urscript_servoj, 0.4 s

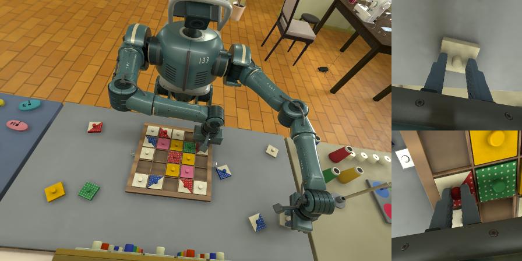R joints 96 -5 -94 87 -84 86 91, 370 117 33, 1 0 -100, 0 -100 0, 13. L joints 97 37 -111 39 -83 82 -99, 615 453 26, 3 17 -98, -98 18 0, 28. Torso joints 256. Base. Camera 766 7 704, -58 9 -81, -7 98 16
servoj([1.6714, -0.0868, -1.6386, 1.5131, -1.4715, 1.5019, 1.5903]) # right
rq_move(225) # right
servoj([1.6949, 0.6422, -1.9337, 0.6800, -1.4571, 1.4373, -1.7274]) # left
rq_move(191) # left
set_torso([0.256])
set_base([0.000, 0.000, 0.0000])

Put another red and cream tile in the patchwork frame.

rq_move(190) # right
rq_move(255) # left
